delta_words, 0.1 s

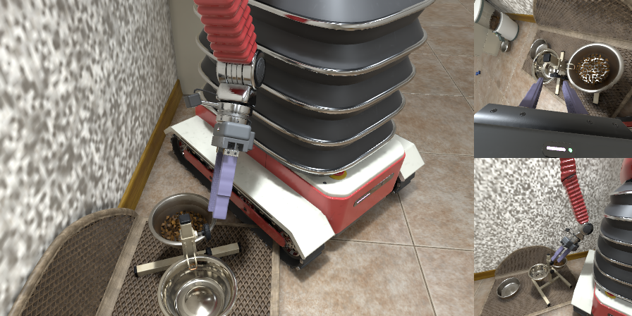R -41 538 474, -18 77 -62, -22 58 78, 51. Camera 819, 0 65 76, 100 1 0

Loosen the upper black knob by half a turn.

R left 4 down 7 near 5 close 3
